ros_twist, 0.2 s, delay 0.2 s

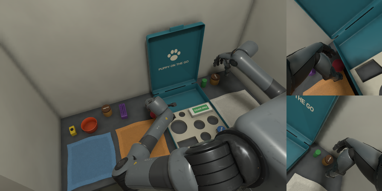R 556 -324 178, 0 1 -100, 99 -14 -1, 80, tips 17 -2 124, 28 94 125, 6 95 125, -17 95 121. L 565 120 54, 0 0 -100, -99 14 0, 70, tips 17 -3 124, 27 -90 125, 6 -90 124, -13 -41 67. Base. Camera 6 382 930, 61 -23 -76, -44 -89 -9

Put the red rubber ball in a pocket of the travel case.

right_twist: {linear: {x: 0.000, y: 0.000, z: 0.000}, angular: {x: 0.00, y: 0.00, z: 0.00}}
right_gripper: {position: 0.080}
right_thumb: {thumb_x: 0.000, thumb_y: 0.000, thumb_z: 0.000}
right_index: {index_x: 0.000, index_y: 0.000, index_z: 0.000}
right_middle: {middle_x: 0.000, middle_y: 0.000, middle_z: 0.000}
right_ring: {ring_x: 0.000, ring_y: 0.000, ring_z: 0.000}
left_twist: {linear: {x: 0.000, y: -0.005, z: -0.021}, angular: {x: 0.00, y: 0.00, z: 0.00}}
left_gripper: {position: 0.070}
left_thumb: {thumb_x: 0.000, thumb_y: 0.000, thumb_z: 0.000}
left_index: {index_x: 0.000, index_y: 0.000, index_z: 0.000}
left_middle: {middle_x: 0.000, middle_y: 0.000, middle_z: 0.000}
left_ring: {ring_x: 0.000, ring_y: 0.000, ring_z: 0.000}
cmd_vel: {linear: {x: 0.000, y: 0.000}, angular: {z: 0.00}}
